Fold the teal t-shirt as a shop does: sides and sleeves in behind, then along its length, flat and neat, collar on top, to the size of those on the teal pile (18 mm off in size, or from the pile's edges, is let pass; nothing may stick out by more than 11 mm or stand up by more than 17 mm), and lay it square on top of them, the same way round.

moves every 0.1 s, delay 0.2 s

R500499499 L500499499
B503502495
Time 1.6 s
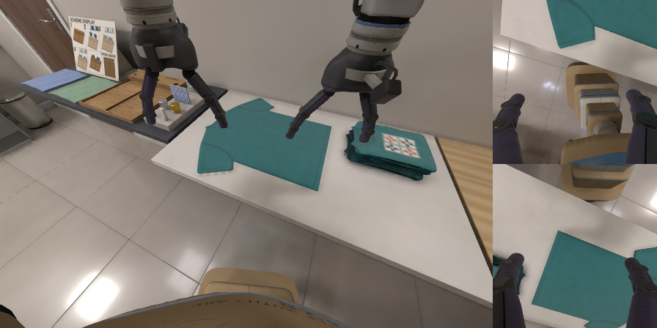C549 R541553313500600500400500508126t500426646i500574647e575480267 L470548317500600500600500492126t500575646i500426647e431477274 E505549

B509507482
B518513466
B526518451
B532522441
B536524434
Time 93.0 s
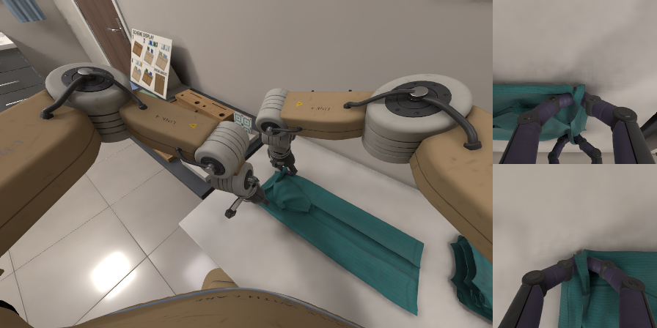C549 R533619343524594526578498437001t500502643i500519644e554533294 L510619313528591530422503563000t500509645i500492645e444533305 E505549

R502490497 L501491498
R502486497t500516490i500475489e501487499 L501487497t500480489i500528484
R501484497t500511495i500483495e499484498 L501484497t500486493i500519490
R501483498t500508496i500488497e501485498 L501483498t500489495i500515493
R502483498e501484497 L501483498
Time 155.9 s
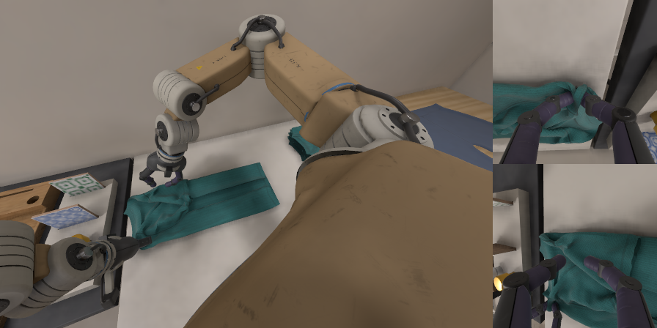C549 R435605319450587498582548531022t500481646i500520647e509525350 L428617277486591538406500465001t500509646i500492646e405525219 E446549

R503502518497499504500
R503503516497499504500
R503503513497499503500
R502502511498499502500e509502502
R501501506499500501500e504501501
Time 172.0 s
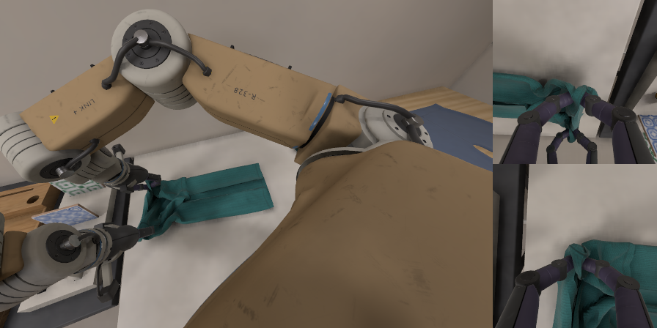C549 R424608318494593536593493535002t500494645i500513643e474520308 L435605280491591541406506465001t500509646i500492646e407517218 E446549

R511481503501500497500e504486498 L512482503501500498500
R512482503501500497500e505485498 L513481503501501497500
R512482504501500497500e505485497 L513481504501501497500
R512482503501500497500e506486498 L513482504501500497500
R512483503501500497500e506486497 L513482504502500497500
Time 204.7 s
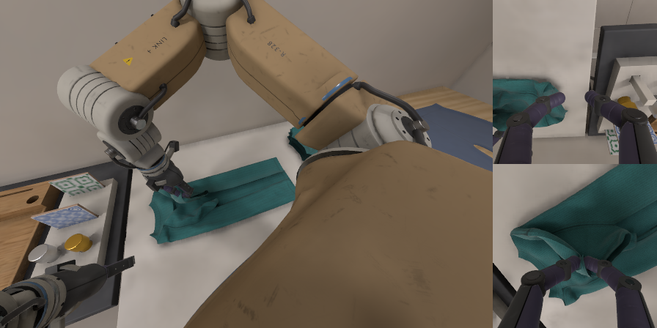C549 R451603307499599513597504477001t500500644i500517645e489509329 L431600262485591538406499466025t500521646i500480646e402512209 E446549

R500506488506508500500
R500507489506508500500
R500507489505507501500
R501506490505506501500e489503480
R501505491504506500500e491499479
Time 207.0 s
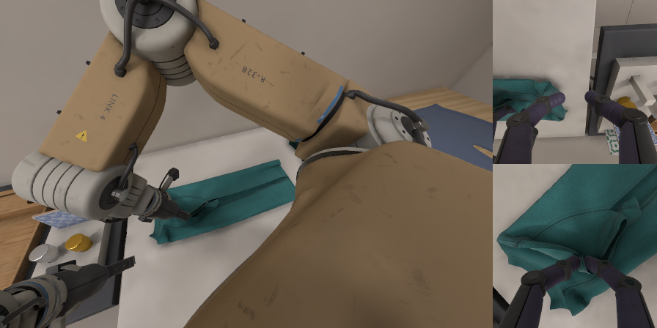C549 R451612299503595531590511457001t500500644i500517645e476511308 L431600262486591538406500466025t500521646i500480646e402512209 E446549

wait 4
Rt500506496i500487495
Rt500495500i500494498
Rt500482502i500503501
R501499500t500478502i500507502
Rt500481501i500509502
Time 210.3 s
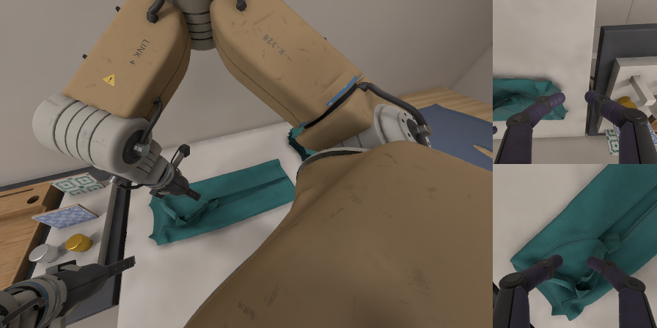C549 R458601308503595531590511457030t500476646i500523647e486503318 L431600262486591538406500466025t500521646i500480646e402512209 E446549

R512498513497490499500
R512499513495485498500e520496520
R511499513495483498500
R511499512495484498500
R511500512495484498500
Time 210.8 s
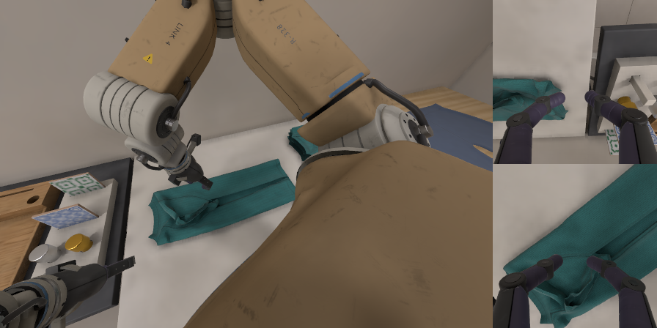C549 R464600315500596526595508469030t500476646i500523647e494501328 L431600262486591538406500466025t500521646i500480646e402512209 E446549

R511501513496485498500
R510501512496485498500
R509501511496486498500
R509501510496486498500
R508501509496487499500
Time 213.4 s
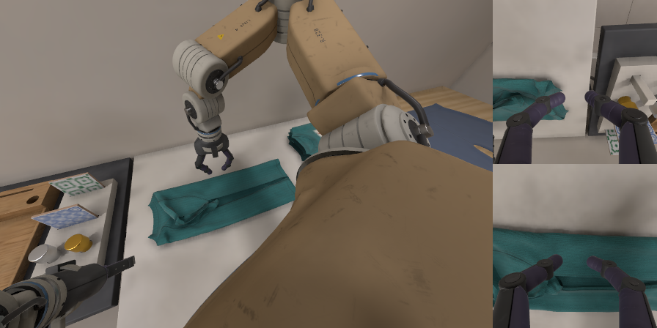C549 R476604331497600505594501535034t500474646i500525647e520508349 L431600262485591538406499466025t500521646i500480646e402512209 E446549

R502506498499500500500t500482499i500520499
R502506498t500491499
R502506499499500499500
R502507499
R501507499
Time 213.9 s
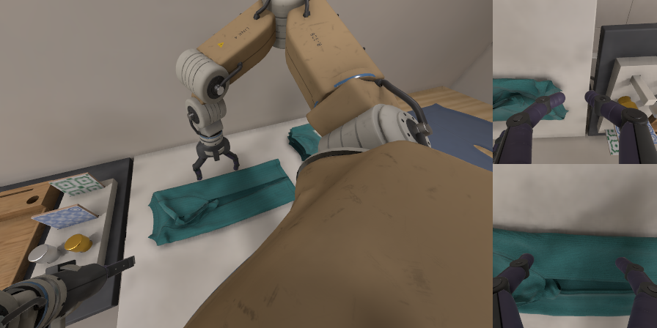C549 R477608331498600504594501535108t500437646i500562647e520511350 L431600262485591538406499466025t500521646i500480646e402512209 E446549

R501507500499500500500
R501508500e501513505
R501507500e500515505
R502507499500500500500
R501506499
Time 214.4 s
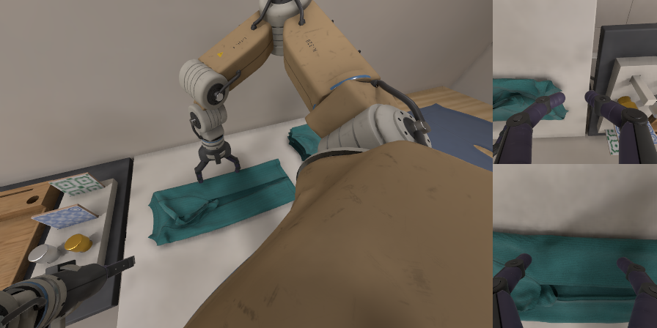C549 R477612331499600502594501535110t500436646i500563647e519515351 L431600262485591538406499466025t500521646i500480646e402512209 E446549

R501506500499500500500t500501500
R501505500
R501504499
R500503499500500500500
R500501500
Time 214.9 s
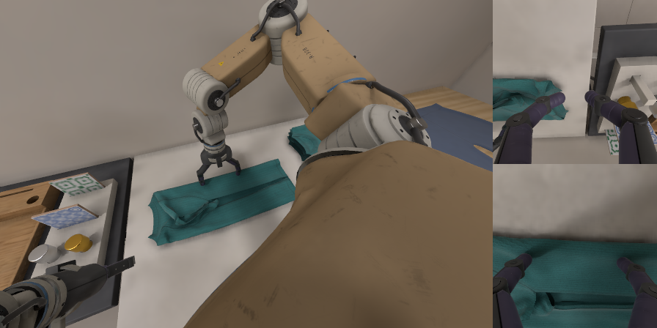C549 R478617331499600500594501535109t500437646i500563647e519519352 L431600262485591538406499466025t500521646i500480646e402512209 E446549

R500500502
R499499503
R499499503
R499498503
R498498504
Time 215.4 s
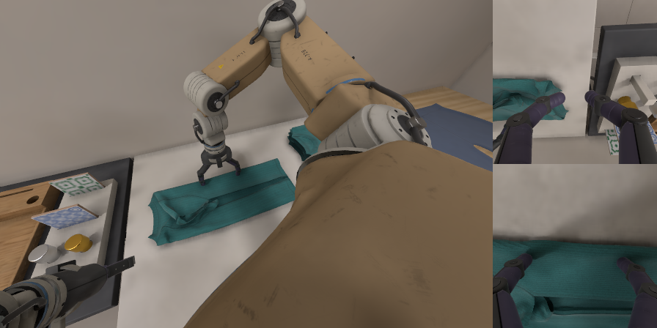C549 R477618333499600500594501535109t500437646i500563647e519520353 L430600262485591538406499466025t500521646i500480646e402512209 E446549

R498499504
R498499504
R499499504
R499499503
R499499502
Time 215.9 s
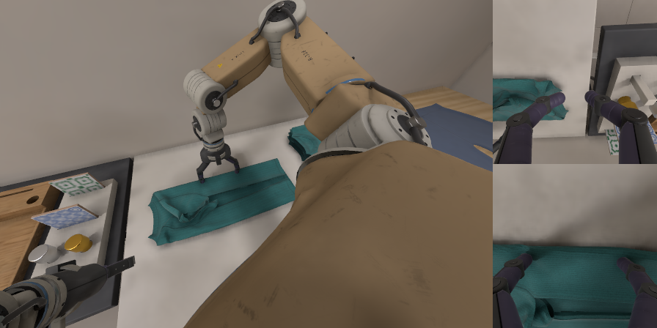C549 R476618335499600500594501535109t500437646i500563647e519520353 L431600262485591538406499466025t500521646i500480646e402512209 E446549

R499498502
hold
hold
hold
hold
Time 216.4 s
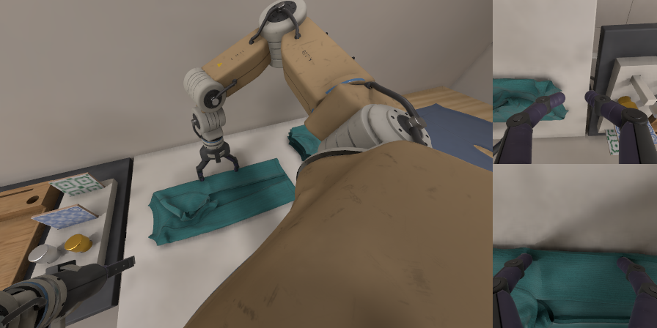C549 R476618337499600500594501535109t500437646i500563646e520520353 L431600262485591538406499466025t500521646i500480646e402512209 E446549

R500500499
R500501499
R500502499
R500502499
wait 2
R500496498
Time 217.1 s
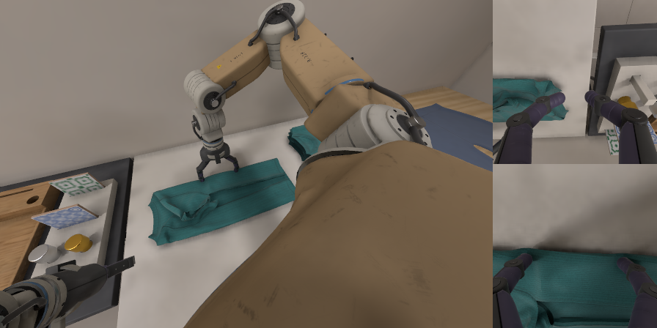C549 R475619337499600500594501535110t500437646i500563646e519521353 L430600262485591538406499466025t500521646i500480646e402512209 E446549

R500492498t500499501
R501487499
R501485499
R501490498
hold
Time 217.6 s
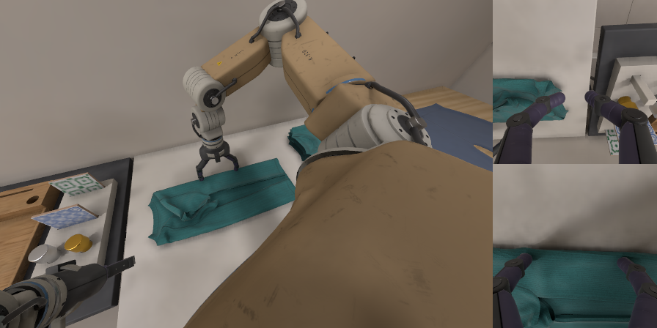C549 R476617337499600500594501535111t500436646i500563646e520520353 L431600262485591538406499466025t500521646i500480646e402512209 E446549

R500498499t500501499
hold
R500498498t500506499i500493500
R499495497500503500500t500512500i500487500
R497491496500505500500i500487500
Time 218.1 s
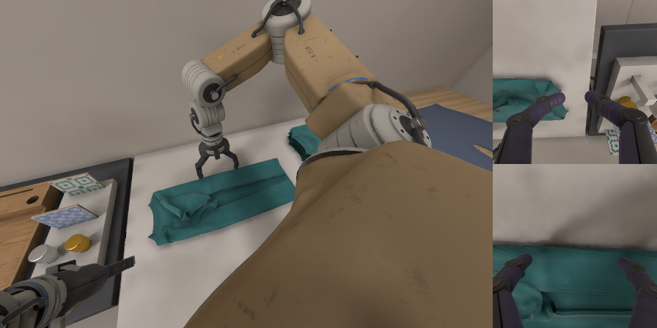C549 R475614337499600500594501535110t500437646i500563646e521518353 L430600262485591538406499466025t500521646i500480646e402512209 E446549

R495488495500507500500t500508500i500487500
R493488493500508500500t500504500i500487500
R491489491500509500500t500504500i500487500
R490489490500509500500t500506500i500488500
R488490488500510500500t500508500i500488500
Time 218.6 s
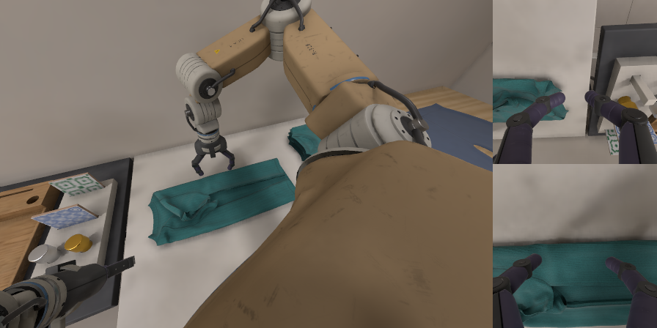C549 R473610335499600500597501525079t500450646i500546646e519516351 L430600262485591538406499466025t500521646i500480646e402512209 E446549

R488492487500511500500t500509500i500488500
R487493486500511500500t500509500i500495500e483495491
R487494485500511500500t500512500i500495500
R486495484500512500500t500512500i500497500
R485496484500512500500t500502500i500495499
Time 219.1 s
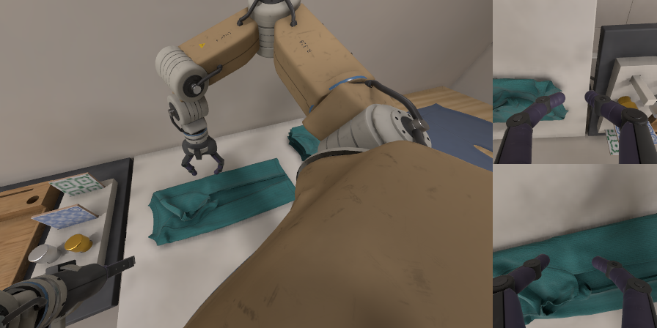C549 R467606330499600500600501506052t500461646i500529646e512514348 L431600262485591538406499466025t500521646i500480646e402512209 E446549

R485497484500512500500t500509498i500481495
R486498484500512500500t500504499i500495499
R487498484500511500500t500513497i500487496
R488499485500510501500t500499501i500510503
R488499486499510501500
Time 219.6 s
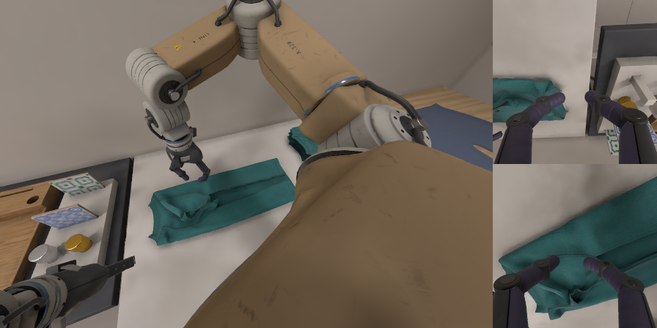C549 R459605322500600501599500483026t500474645i500516644e503513343 L431600262485591538406499466025t500521646i500480646e402512209 E446549

R489499487499510500500t500495502
R490500487500509500500
R490500488500508501500
R492500490500507501500
R494500492500506500500
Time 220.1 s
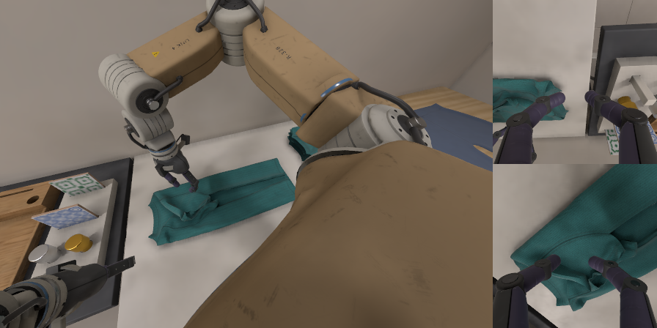C549 R452605314500600500594500465035t500474646i500526647e496515338 L431600262485591538406499466025t500521646i500480646e402512209 E446549

R497499495
R499498498500501500500
hold
R501499499
hold
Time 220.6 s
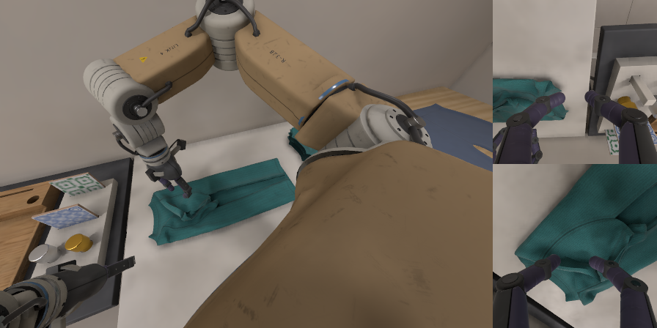C549 R449606311500600500590500457036t500473646i500526647e493516336 L431600262485591538406500466025t500521646i500480646e402512209 E446549

hold
hold
R502499500
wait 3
R502501498
R503504496
R504506495
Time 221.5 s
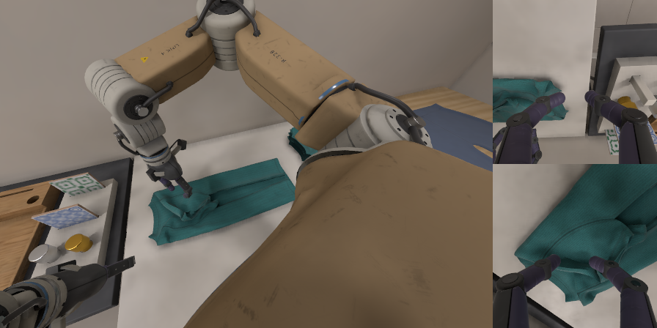C549 R449606312500600500590500457036t500473646i500526647e493516336 L431600262485591538406500466025t500521646i500480646e402512209 E446549

R504508495
R504509495
R503509495
R503509496
R502509496
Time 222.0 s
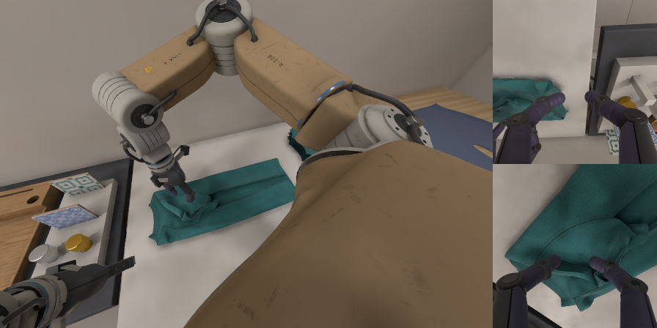C549 R451610310500600500590500457036t500474646i500526647e492519336 L431600262485591538406500466025t500521646i500480646e402512209 E446549

R502508497
R501506498e498502499
R500503497
R498500495
R497498494
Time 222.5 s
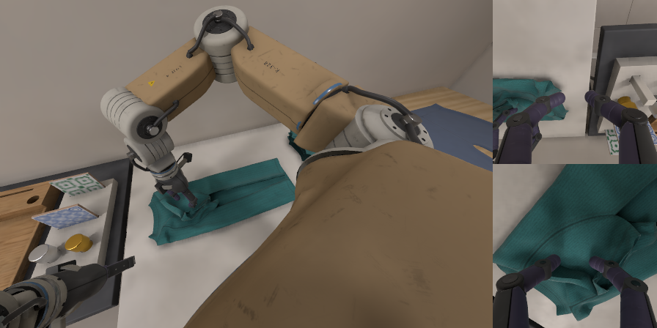C549 R452615308500600500590500457036t500474646i500526647e491521336 L431600262485591538406500466025t500521646i500480646e402512209 E446549

R497498494
R497499494
R497499493
R497499492
R496499492
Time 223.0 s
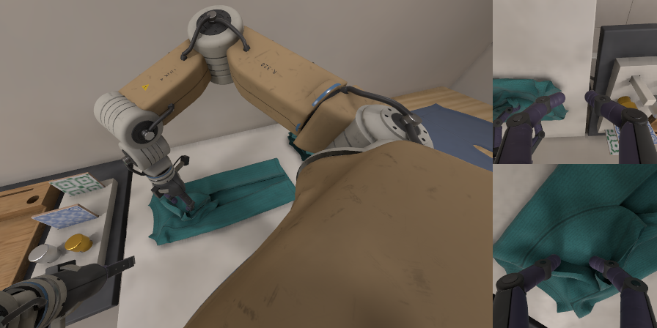C549 R450616306500600500590500457036t500474646i500526647e489522334 L431600262485591538406500466025t500521646i500480646e402512209 E446549

R495498492
R496498492
R496499491
R496499492
R496499492
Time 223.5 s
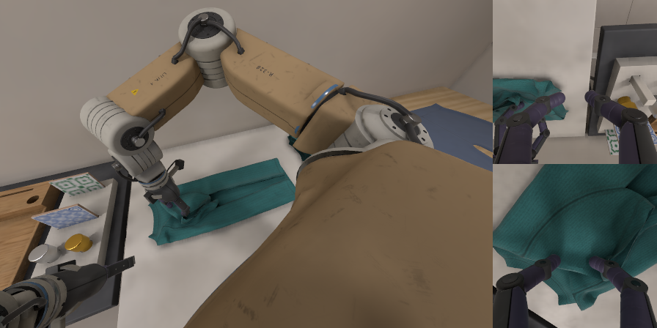C549 R447615302500600500590500457036t500474646i500526647e486522331 L431600262485591538406500466025t500521646i500480646e402512209 E446549

R496499492
R496499492
R497499493
R497499493
R497499493
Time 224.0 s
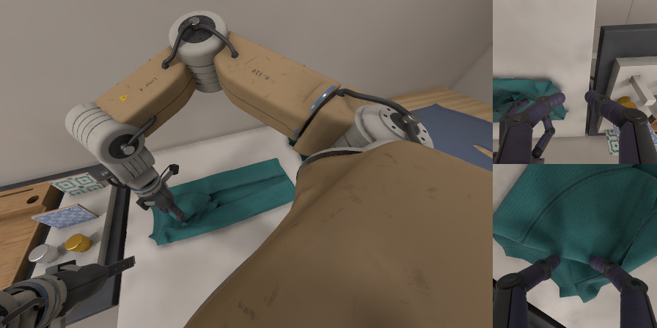C549 R445616298500600500590500457036t500474646i500526647e483522327 L431600262485591538406500466025t500521646i500480646e402512209 E446549

R498498494
R498498496
hold
hold
hold
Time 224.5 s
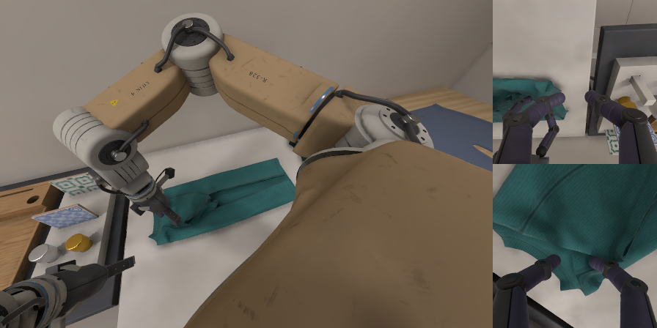C549 R443616295500600500590500457036t500474646i500526647e481523325 L431600262485591538406500466025t500521646i500480646e402512209 E446549

hold
R500499499
R498499498 B499498500
R496499497 B497496500
R495498497 B496494500
R493498497 B495492500
R490499496 B493490500
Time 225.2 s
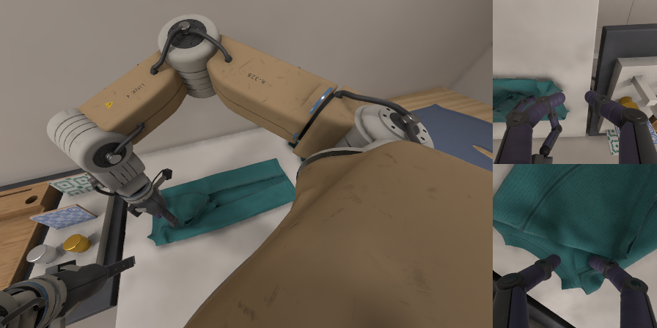C549 R441616294500600500590500457036t500474646i500526647e480523324 L431600262486591538406500466025t500521646i500480646e402512209 E446549

R489499495 B492489500
R488499495 B492488500
R487499495 B492487500
R487499495 B492487500
R489498495 B492488500
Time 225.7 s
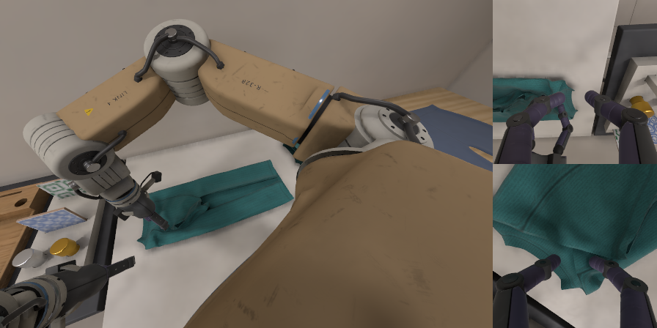C549 R435616292500600500590500457036t500474646i500526647e476524318 L431600262485591538406500466025t500521646i500480646e401512209 E446549

R489499495 B492489500
R490499495 B493490500
R491499496 B495491500
R493499497 B496493500
R496499498 B496495500
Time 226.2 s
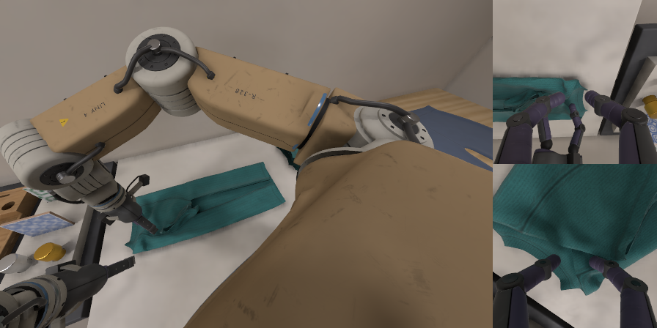C549 R428616289500600500590500457036t500474646i500526647e473525311 L431600262485591538406499466025t500521646i500480646e402512209 E446549

R498498498
hold
hold
hold
hold
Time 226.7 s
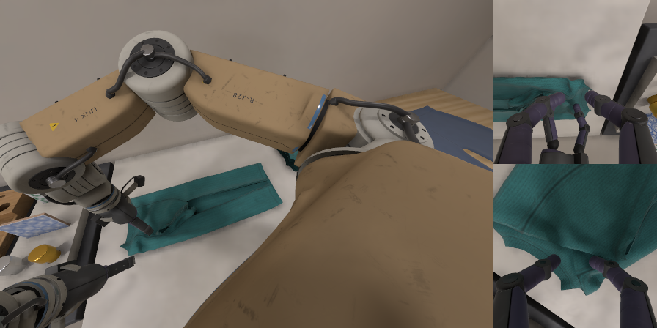C549 R426616289500600500590500457036t500474646i500526647e472525309 L431600262485591538406500466025t500521646i500480646e402512209 E446549

R502494500t500495500i500504500 L501499502t500505500i500495500
R502490500t500489500i500511500 L500500505t500517500i500483500
R501491501500497500500 L500501506501500500500
R500494502500495500500 L499502507i500488500
R500494503501493500500 L499502508501500501500
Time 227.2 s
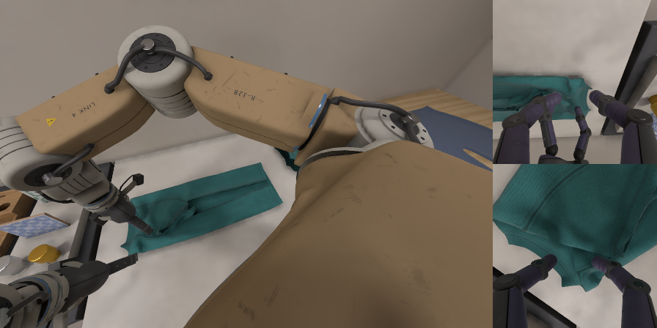C549 R426613289499600500591500458049t500466646i500532647e473524309 L430601263486591538406500466044t500531646i500471646e402513210 E446549

R500494503501492500500 L499502509
R500494504501491500500 L499502510
R499494505501491500500 L499502510501500500500
R499494505500490500500 L499502510502500500500
R498494506500489500500 L498503511
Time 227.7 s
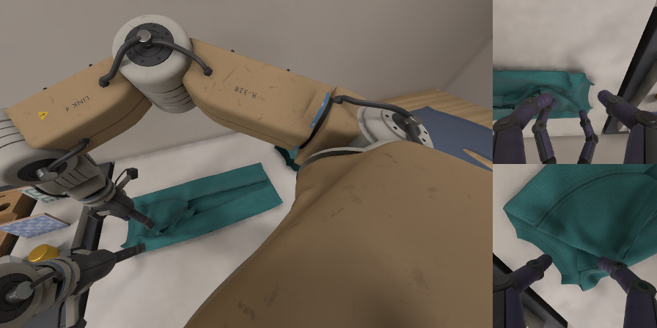C549 R425611291500600501596501471057t500463646i500537647e473521308 L429602268485591539406499466058t500538646i500463646e403515212 E446549

R498494507501489500500 L498504511501500501500
R498494507501489500500 L499504511501500501500
R498495507501489500500 L499503511
R497496508501488500500 L498503510502500501500
R497497508501488500500 L498504510
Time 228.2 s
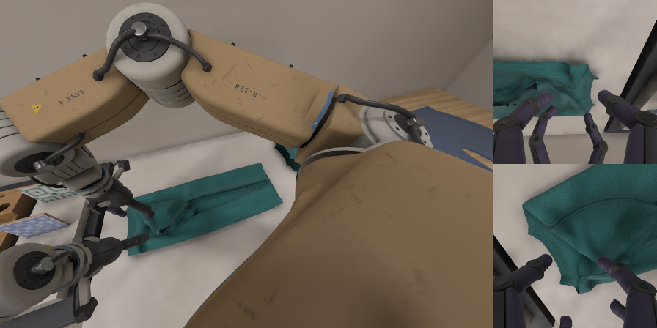C549 R423608294500600502600501492057t500463646i500537647e473519307 L428605275485590541406500466058t500538646i500463646e403518214 E446549

R497498507501489500500 L499504510
R498498507501489500500 L499503510501500500500
R498499507501489500500 L499503510
R498500507501490501500 L499503509502500500500
R498501506501490501500 L499503508
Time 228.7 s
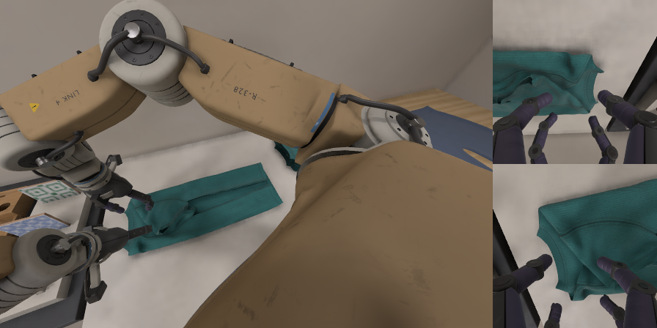C549 R421608299500600504599500514057t500463646i500537647e473518306 L426608281484589543406500465058t500538646i500463646e404522216 E446549

R499502505501491500500 L499503508501500501500
R499503504501492500500 L499503507
R500503503500493500500 L500502506
R501503501500494500500e498508501 L500501505501500500500
hold
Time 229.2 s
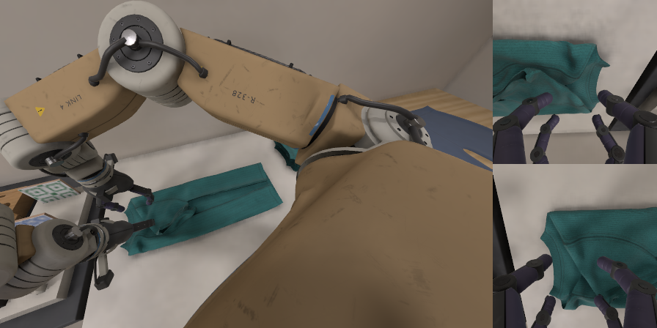C549 R419609302499600505595500530057t500463646i500537647e473518305 L425610285483588544406500466058t500538646i500463646e405524218 E446549

hold
L501499499
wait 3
R502499500500499500500 L502498500
hold
hold
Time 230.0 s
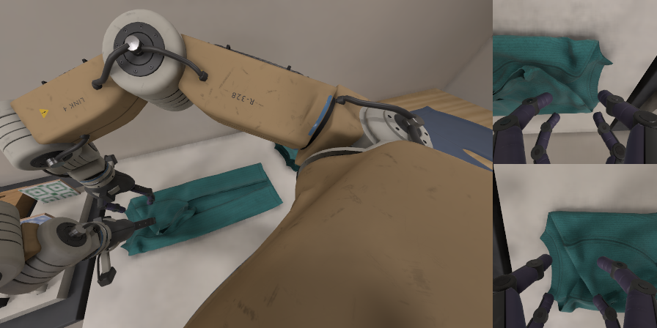C549 R419610302499600505594500534057t500463646i500537647e473520306 L425611286484588545406500466058t500538646i500463646e405525219 E446549

L501499500
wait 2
R502500499 L501501499
R501503499 L501503499
R501505499 L501505499
R501507499 L500507499501500499500
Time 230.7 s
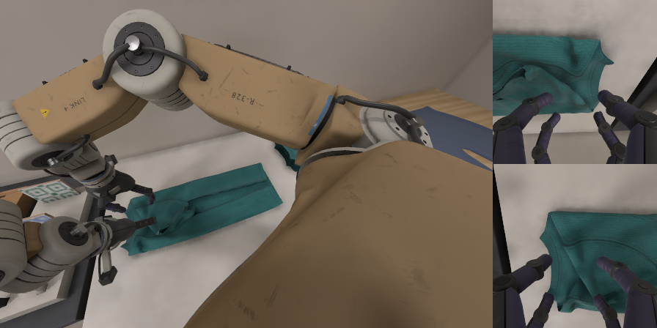C549 R419611302499600505594500535057t500463646i500537647e473520306 L425611287484588545406500466058t500538646i500463646e405526219 E446549

R501507500501500499500e496512496 L500507499
R501507500e496513494 L500507499500500499500
R501508499e497513494 L501508499500500499500
R501508499 L501508499
R502507499500500499500 L501507500501500499500
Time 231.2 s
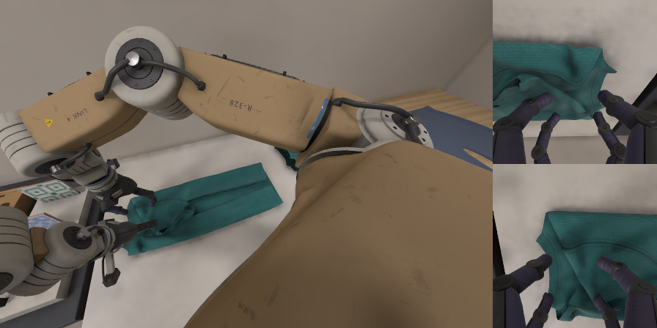C549 R419614302500600505594498535057t500463646i500537647e472524305 L425615286485588545406501466058t500538646i500463646e405529218 E446549

R502506500 L501506500
R501505500 L500506499
R501505499501500500500 L501504499e500501501
L501502499
hold
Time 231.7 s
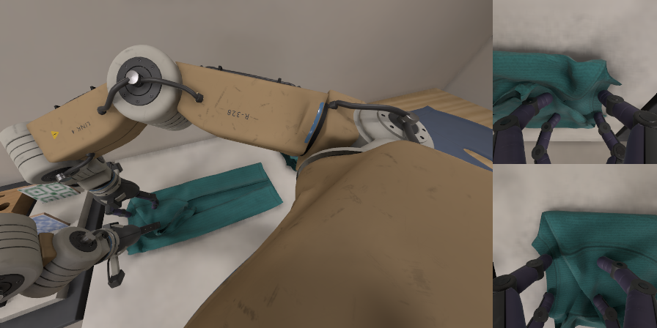C549 R419619302501600505594497535057t500463646i500537647e470528303 L425619286486588546406503466058t500538646i500463646e404532218 E446549

R502501500
Li500499501
Rt500505500i500495500 Lt500495500i500504501
R503500500 L501502500
R504500501t500505500 L503502500t500495500i500505501
R504501501t500505500i500495500 L503502500t500495500
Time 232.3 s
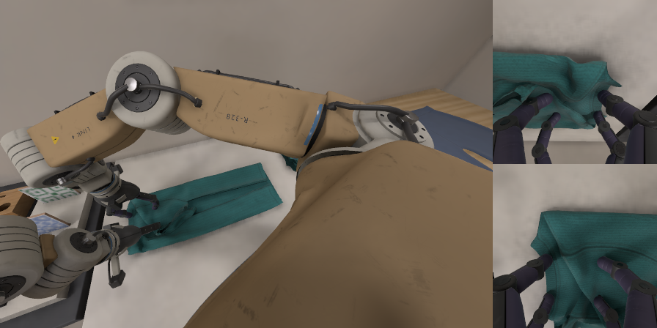C549 R419620302501600506594497535055t500464646i500536646e470529302 L425620287486587546406504466056t500536646i500464646e403532218 E446549

R504500501t500505500i500495500 L503502500t500495500i500505501
R504500501t500505500 L503502500t500495500i500505500
R504501501t500505500i500496501 L504502501t500495500
R504500501t500505500i500496501 Lt500495500i500505501
R504500501t500505500i500496501 L503502500t500494500i500504501
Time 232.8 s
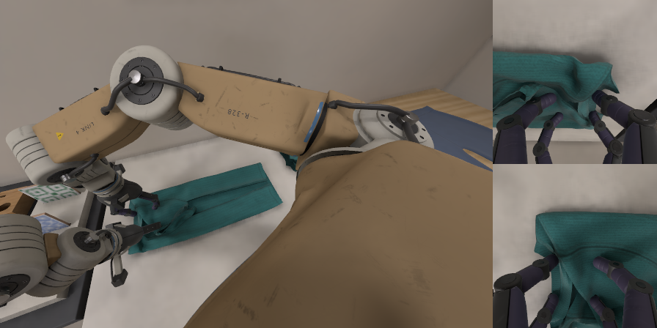C549 R420620303501600506594497535043t500471646i500531646e470528304 L426620287486587547406504466044t500530646i500469646e404532219 E446549

R504501501t500505500i500496500 L504502500t500494500i500504501
R504501501t500505500i500495500 L504502500t500494500i500504501
R504501501t500505500 L503502500t500494500i500504501
R504500500t500505500i500496501 L503502500t500494500i500504501
R504500500t500505500i500496501 L503502500t500494500i500504501
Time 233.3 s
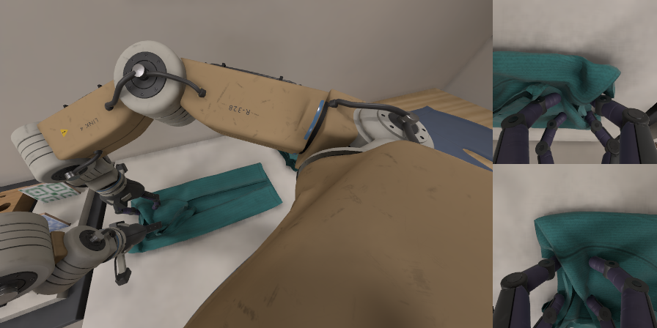C549 R422620303501600506594497535030t500479646i500525646e471527306 L428620288486587547406504466030t500521646i500475646e405532220 E446549

R504501501t500505500i500496501 L503502500t500494500i500504501
R504501501t500505500i500496500 L503502500t500494500i500504501
R504501501t500505500i500496500 L503502500t500494500i500504501
Rt500505500i500496501 L503502500t500494500i500504501
R503500501t500505500 L503502500t500493499
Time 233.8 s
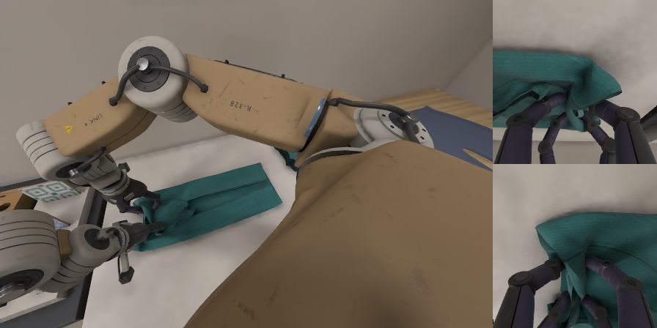C549 R423620304501600506594497535017t500486646i500520646e472527308 L429620288486587547406504466016t500513647i500481646e406532221 E446549

R504500501t500505500i500496501 L503502500t500493499i500504500
R504501501t500506500i500496500 L503503500t500493499i500504500
Rt500506499i500496500 L503503500t500499499
Rt500506499i500496500 L502502500499500500500t500493497i500507498
Rt500506499i500499500 Lt500483491i500521491
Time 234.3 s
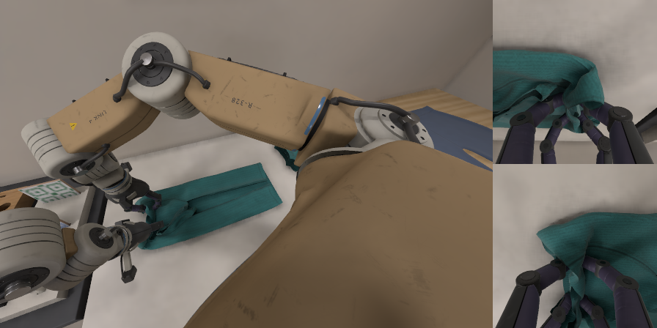C549 R424620304501600506594497535005t500493647i500515646e472526310 L430620289486587547406503465007t500507647i500484646e407533222 E446549

Rt500511495i500487495 Lt500474485i500533482
Rt500520488i500472486 Lt500474484i500535480
Rt500527482i500462477 L501502499
Rt500526483i500463478
Ri500464479
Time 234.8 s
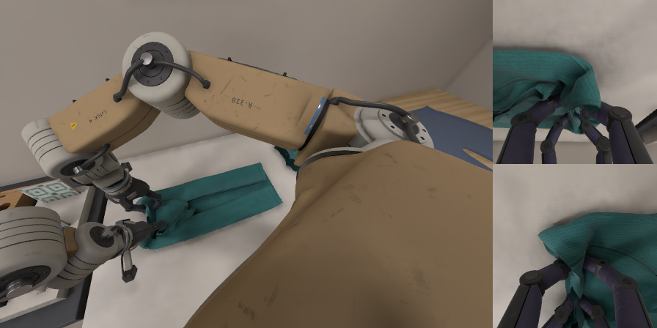C549 R424620304501600506594497535001t500496646i500514645e473526310 L430620289486588546406504465002t500505645i500486645e407533222 E446549

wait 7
R503498500 L502499499500500500500
R504495500 L503497499
R504493501500501499500 L504495500500500499500
R505491502 L505492501
R506491501501500499500 L505491501500500499500
R507491501501500498500 L507491501
